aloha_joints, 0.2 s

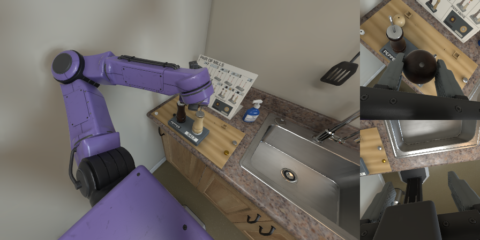R joints 142 0 18 26 59 -161 80, 552 -199 487, 0 0 -100, 0 -100 0, 94. L joints 148 61 60 136 47 114 59, 436 256 281, 55 32 -77, 50 -86 1, 53. Torso joints 803. Base. Head 41 49. Camera 109 51 603, 50 43 -75, 66 -75 0
[2.581, 1.073, 1.053, 2.374, 0.817, 1.991, 1.031, 0.56, 2.479, -0.003, 0.310, 0.445, 1.032, -2.804, 1.393, 1.00, 0.803, 0.000, 0.000, 0.000, 0.716, 0.849]

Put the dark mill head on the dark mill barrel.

[2.677, 1.245, 0.950, 2.304, 0.740, 1.994, 0.781, 0.46, 2.477, -0.004, 0.310, 0.442, 1.035, -2.808, 1.396, 1.00, 0.803, 0.000, 0.000, 0.000, 0.716, 0.849]
